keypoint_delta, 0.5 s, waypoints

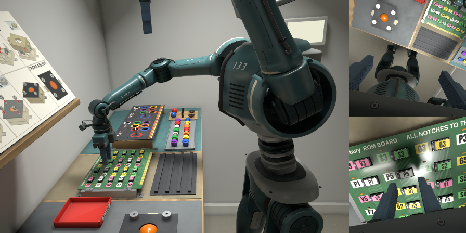R -304 540 1055, -1 100 0, 8 0 100, 35. L -74 44 827, 0 100 0, -7 0 100, 110. Base. Camera 1482, -2 34 94, 100 7 0

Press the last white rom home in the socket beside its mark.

R596453527497500466502501535 L500500500 B500500500
